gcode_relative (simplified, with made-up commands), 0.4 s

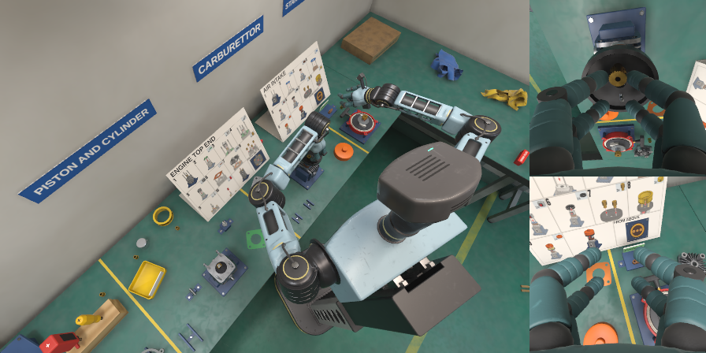R 602 -379 252, 74 7 -67, 9 -100 0, 32, tips 19 -24 131, 19 24 131, -19 24 131, -19 -24 131. L 459 -119 192, 2 -12 -99, 98 22 0, 17, tips 19 16 131, 19 -17 131, -19 -17 131, -19 17 131. Base. Camera 56 337 1144, 38 -22 -90, -49 -87 0

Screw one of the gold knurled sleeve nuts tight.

T1 G91 G1 X0.0 Y0.0 Z0.0 A0.0 B0.0 C0.0 S32.2
T2 G91 G1 X0.5 Y0.3 Z0.2 A-0.1 B-0.4 C1.3 S0.0
T2 M100 (thumb) -0.1 -5.5 -1.5
T2 M100 (index) 0.0 6.9 -2.3
T2 M100 (middle) 0.0 7.3 -2.5
T2 M100 (ring) 0.0 -7.0 -2.5
